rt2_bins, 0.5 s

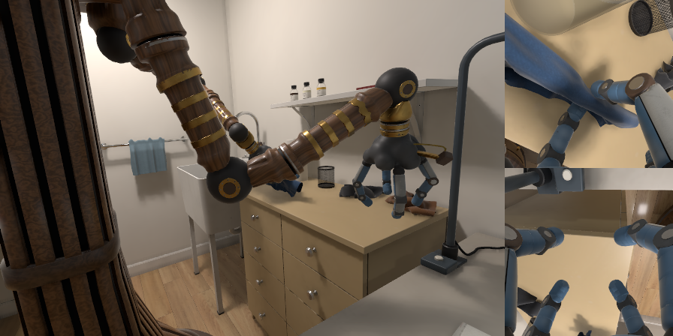R 615 -407 270, 21 13 -97, -67 74 -5, 89, tips 0 -54 179, 54 0 179, 0 54 179, -54 0 179. L 663 158 231, 62 -10 -78, 78 8 61, 12, tips 0 17 177, 140 0 161, 0 -15 176, -140 0 161. Base. Camera 0 -781 494, 48 86 -18, 86 -50 -7

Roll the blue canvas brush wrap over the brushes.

0 128 128 128 128 128 128 139 128 128 128 128 128 128 128 128 128 128 128 128 127 128 122 120 109 131 255 128 128 128 128 128 128 128 128 128 128 128 128 128 128 128
